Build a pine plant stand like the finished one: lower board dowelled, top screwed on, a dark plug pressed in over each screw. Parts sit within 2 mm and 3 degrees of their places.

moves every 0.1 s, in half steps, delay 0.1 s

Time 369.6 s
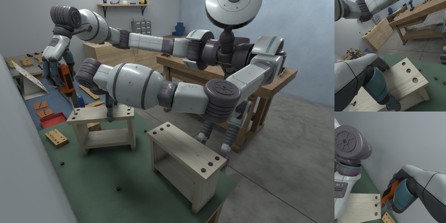C532 R393564418500600499468499405036t519530653i530587654m507588653e425546547 L434606423500600500517500401109t521504654i530375655m505376655e542567378

hold
Rt504523494m499491497
hold
hold
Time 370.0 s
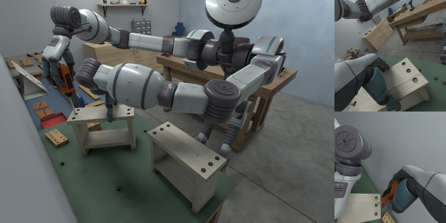C532 R393564418500600499468499405036t520531653i530587654m506588653e425546547 L434606423500600500517500401109t521504653i530375655m505376655e542567378

hold
hold
R499510498501502502500
hold
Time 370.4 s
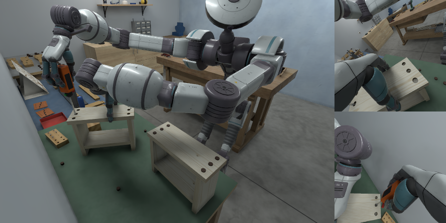C532 R393564418500600499468499405036t520531653i530587654m506588653e425546547 L434606423500600500517500401109t521504653i530375655m505376655e542567378

hold
hold
hold
hold
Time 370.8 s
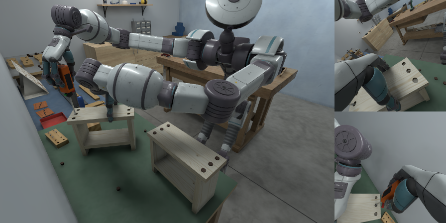C532 R393564418500600499468499405036t520531653i530587654m506588653e425546547 L434606423500600500517500401109t521504653i530375655m505376655e542567378

hold
hold
hold
hold
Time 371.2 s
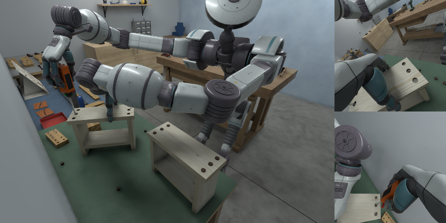C532 R393564418500600499468499405036t520531653i530587654m506588653e425546547 L434606423500600500517500401109t521504653i530375655m505376655e542567378

hold
hold
hold
hold
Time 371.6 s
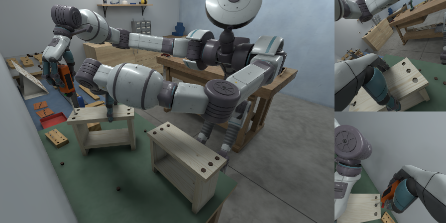C532 R393564418500600499468499405036t520531653i530587654m506588653e425546547 L434606423500600500517500401109t521504653i530375655m505376655e542567378

hold
hold
hold
hold
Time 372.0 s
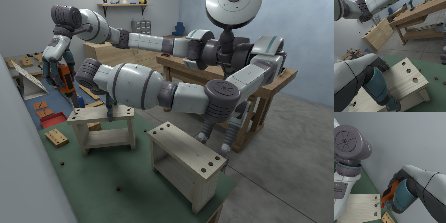C532 R393564418500600499468499405036t520531653i530587654m506588653e425546547 L434606423500600500517500401109t521504653i530375655m505376655e542567378

hold
hold
hold
hold
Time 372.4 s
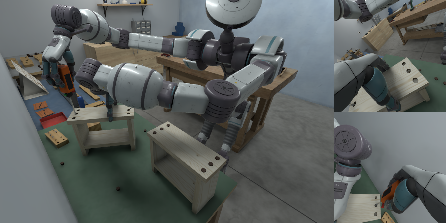C532 R393564418500600499468499405036t520531653i530587654m506588653e425546547 L434606423500600500516500401109t521504653i530375655m505376655e542567378

Rt502523494m501491498
hold
hold
hold
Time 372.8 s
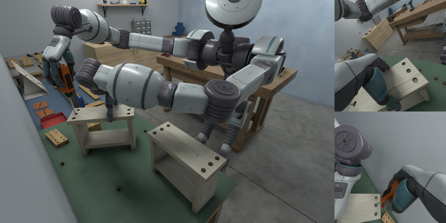C532 R393564418499600499468499405036t519531653i530587654m507588654e425546547 L434606423500600500516500401109t521504653i530375655m505376655e542567378

hold
hold
hold
hold
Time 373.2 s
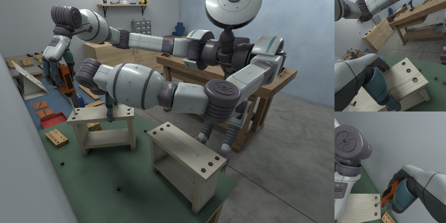C532 R393564418499600499468499405036t519531653i530587654m507589654e425546547 L434606423500600500516500401109t521504653i530375655m505376655e542567378

hold
hold
hold
hold
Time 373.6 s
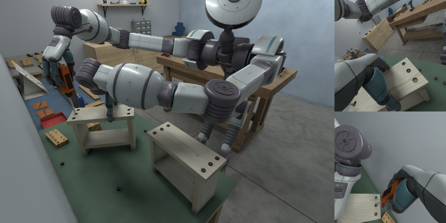C532 R393564418499600499468499405036t519531653i530587654m507589654e425546547 L434606423500600500516500401109t521504653i530375655m505376655e542567378

hold
hold
hold
hold
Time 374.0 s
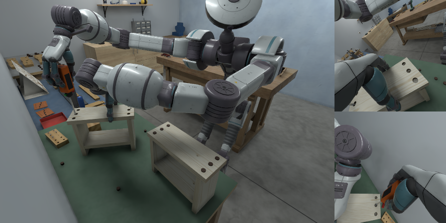C532 R393564418499600499468499405036t519531653i530587654m507589654e425546547 L434606423500600500516500401109t521504653i530375655m505376655e542567378

Rt505523494
hold
hold
hold
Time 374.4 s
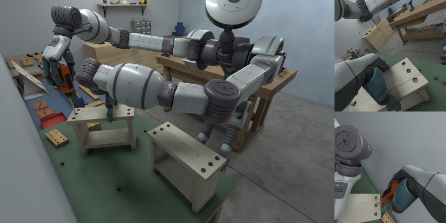C532 R393564418499600499468499405036t520531653i530587654m507588654e425546547 L434606423500600500516500401109t521504653i530375655m505376655e542567378

hold
hold
hold
hold
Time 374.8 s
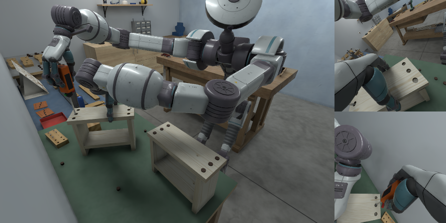C532 R393564418499600499468499405036t520531653i530587654m507588654e425546547 L434606423500600500516500401109t521504653i530375655m505376655e542567378

hold
hold
hold
hold
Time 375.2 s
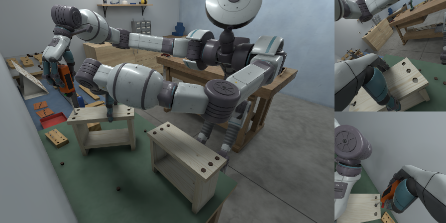C532 R393564418499600499468499405036t520531653i530587654m507588654e425546547 L434606423500600500516500401109t521504653i530375655m505376655e542567378

hold
R498508501
hold
R498506501
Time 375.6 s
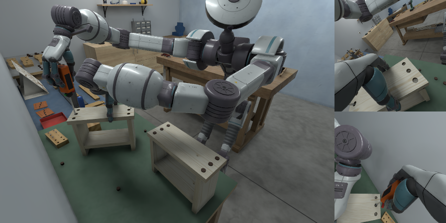C532 R393564418499600499468499405036t521531653i530587654m507588654e425546547 L434606423500600500516500401109t521504653i530375655m505376655e542567378

R498502501
R500500500
R500498500
R500496500
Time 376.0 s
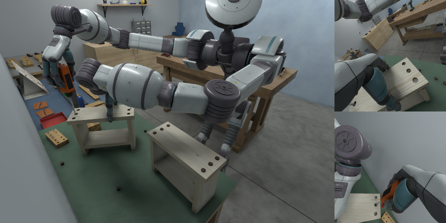C532 R393564418500600500468499405036t521531653i530587654m507588654e425546547 L434606423500600500516500401109t521504653i530375655m505376655e542567378

R500494500
hold
R500492500t501523494i499488497
hold
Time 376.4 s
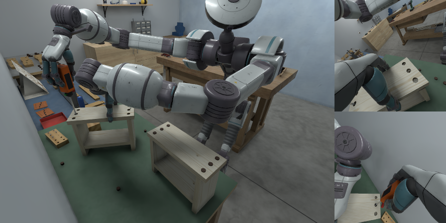C532 R393563418500600500467500405036t521531653i530587654m507588654e425546547 L434606423500600500516500401109t521504653i530375655m506376655e542567378

hold
hold
hold
hold
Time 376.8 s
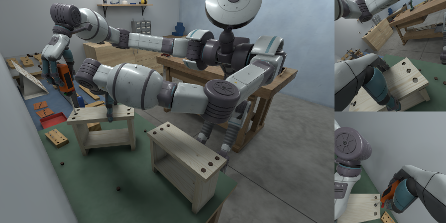C532 R393563418500600500467500405036t520531653i530587654m507588654e425546547 L434606423500600500516500401109t521504653i530375655m506376655e542567378

hold
hold
hold
R503498501
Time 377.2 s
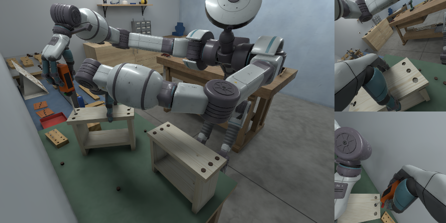C532 R393563418500600500467500405036t520531653i530587654m507588654e425546547 L434606423500600500516500401109t521504653i530375655m506376655e542567378

hold
L502500499
R503498501502500499500
L502500499500502500500
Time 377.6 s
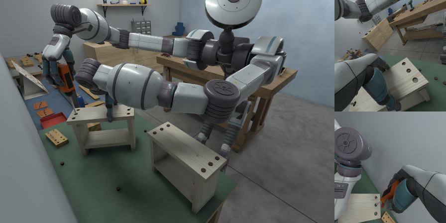C532 R394563418500600500467500405036t520531653i530587654m507588654e425546547 L434606423500600500516500401109t521504653i530375655m506376655e542567378

hold
hold
hold
hold
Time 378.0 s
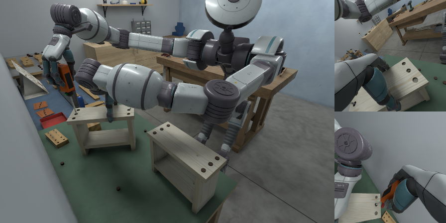C532 R394563418500600500467500405036t520531653i530587654m507588654e425546547 L434606423500600500516500401109t521504653i530375655m505376655e542567378

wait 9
L503500501499502498500
Lt499491501
L501500502500502500500
Rt500523494
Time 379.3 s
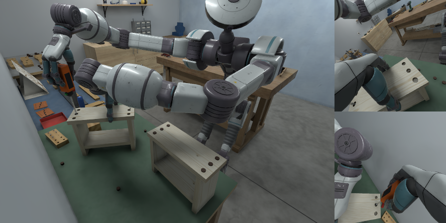C532 R394563418500600500467500405036t520531653i530587654m507588654e425546547 L434606423501600500515500401109t521504653i530375655m505376655e542567378

hold
hold
hold
hold
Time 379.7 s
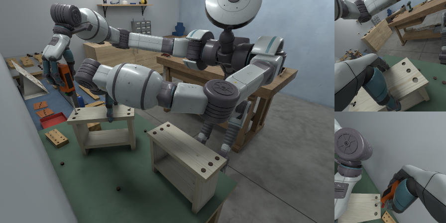C532 R394563418500600500467501405036t519531653i530587654m507588654e425546547 L434606423500600500515500401109t521504653i530375655m505376655e542567378

hold
hold
hold
hold
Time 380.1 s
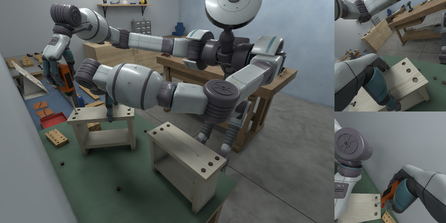C532 R394563418500600501467501405036t519531653i530587654m507588654e425546547 L434606423500600500515500401109t521504653i530375655m505376655e542567378

hold
hold
hold
hold
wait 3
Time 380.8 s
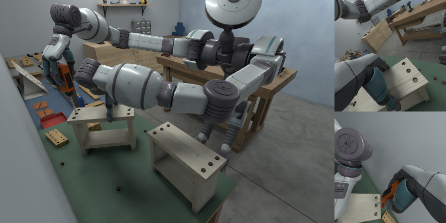C532 R394563418500600501467501405036t519531653i530587654m507588654e425546546 L434606423500600500515500401109t521504653i530375655m505376655e542567378

hold
hold
Rt503523494m500491497
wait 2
L502500499
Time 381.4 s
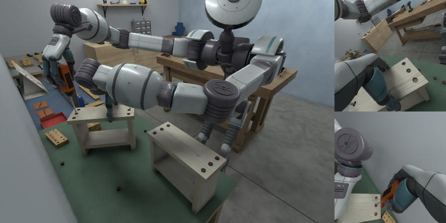C532 R394563418500600501467501405036t520531653i530587654m507588654e425546546 L434606423500600500514500401109t521504653i530375655m505376655e542567378

hold
L502500499500498500500
hold
hold
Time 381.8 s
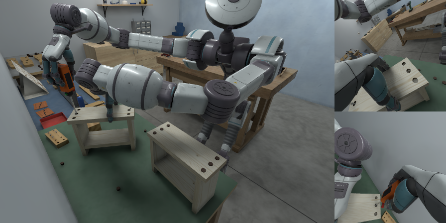C532 R394563418500600500467501405036t520531653i530587654m507588654e425546547 L435606423500600500515500401109t520504653i530375655m505376655e542567378

L500500500
hold
hold
hold
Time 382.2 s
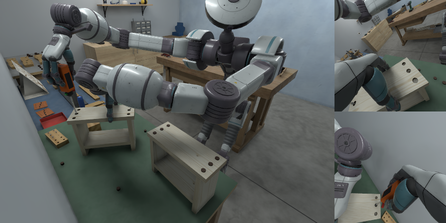C532 R394563418500600500467501405036t520531653i530587654m507588654e425546546 L434606423500600500515500401109t520504653i530375655m505376655e542567378

hold
hold
hold
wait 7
L500500500500498500500
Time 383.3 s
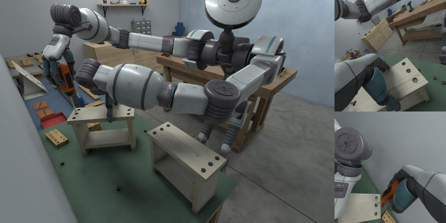C532 R394563418500600500467501405036t520531653i530587654m507588654e425546547 L434606423500600500515500401109t520504653i530375655m505376655e542567378

hold
Lt501490501
hold
hold
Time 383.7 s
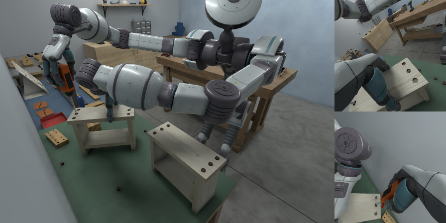C532 R394563418500600500467500405036t520531653i530587654m507588654e425546547 L434606423500600500516500401109t520504653i530375655m506375655e542567378

hold
hold
hold
hold
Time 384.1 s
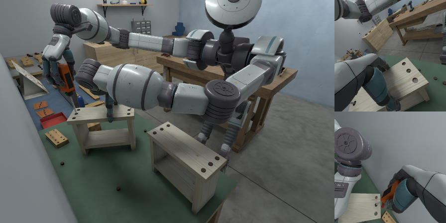C532 R394563418500600500467500405036t520531653i530587654m507588654e425546547 L434606423500600500516500401109t521504653i530375655m506375655e542567378

hold
hold
hold
hold
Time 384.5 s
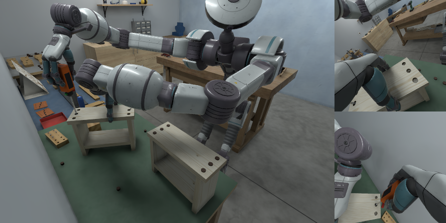C532 R394563418500600500467500405036t520531653i530587654m507588654e425546547 L434606423500600500516500401109t521504653i530375655m506375655e542567378

Lt501495501i500503501m500502500
Lt499500500i500501500m500501500
Lt500501500i500499500m500499500
hold
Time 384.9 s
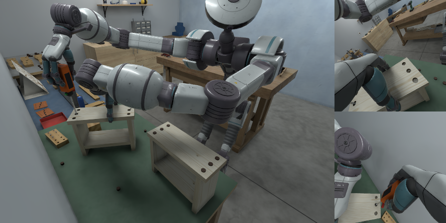C532 R394563418500600500467500405036t520531653i530587654m507588654e425546547 L434606423500600500516500401112t521506653i530373654m506374655e542567377

Lt500501500i500499500m500499500
Li500499500m500498500
Lt500505500i500497499m500497500
Lt501508499m500497500
hold
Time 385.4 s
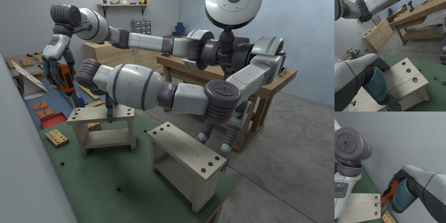C532 R394563418500600500467500405036t520531653i530587654m507588654e425546547 L434606423500600500516500401120t521511652i530372654m506371655e542567377

hold
Lm500499500
Li500497499
Li500496499
Li500497499
Li500499500
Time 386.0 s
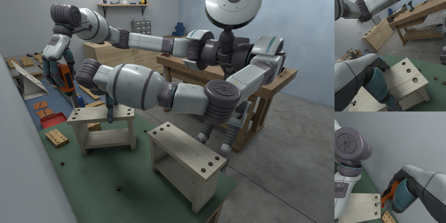C532 R394563418500600500467500405036t520531653i530587654m507588654e425546547 L434606423500600500516500401120t521514652i530369653m506370655e542567377

Li500501500
hold
hold
hold
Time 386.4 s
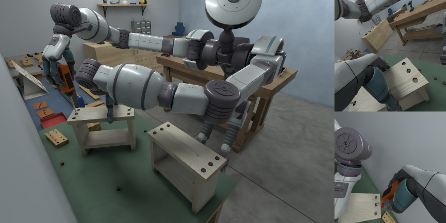C532 R394563418500600500467500405036t520531653i530587654m507588654e425546547 L434606423500600500516500401120t521514652i530370653m506370655e542567377

hold
hold
hold
hold
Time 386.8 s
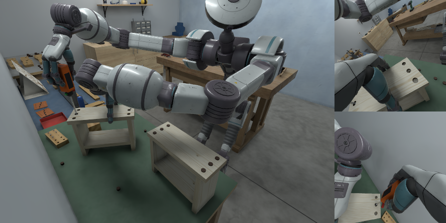C532 R394563418500600500467500405036t520531653i530587654m507588654e425546547 L434606423500600500516500401120t521514652i530370653m506370655e542567377

hold
hold
hold
hold
